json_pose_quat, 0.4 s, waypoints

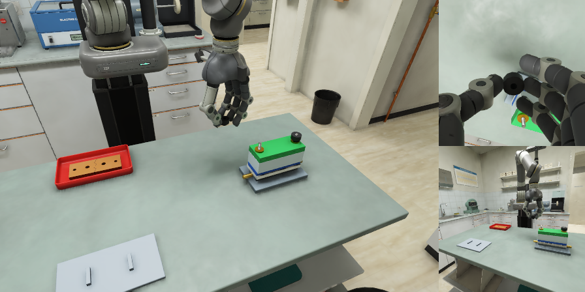R 537 236 169, 0 0 -100, -35 94 0, 23, tips 0 -22 176, 30 18 177, 0 24 179, -30 18 177. Base. Camera 1121 -7 545, -74 30 -60, 36 93 2
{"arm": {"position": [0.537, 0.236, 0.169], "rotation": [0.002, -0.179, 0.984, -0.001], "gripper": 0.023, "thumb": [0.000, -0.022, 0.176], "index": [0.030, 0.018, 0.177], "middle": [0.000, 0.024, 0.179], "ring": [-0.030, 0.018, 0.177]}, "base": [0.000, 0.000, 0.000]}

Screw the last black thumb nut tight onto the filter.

{"arm": {"position": [0.605, 0.283, 0.174], "rotation": [0.000, -0.491, 0.871, -0.001], "gripper": 0.008, "thumb": [0.000, -0.019, 0.175], "middle": [0.000, 0.018, 0.177]}}
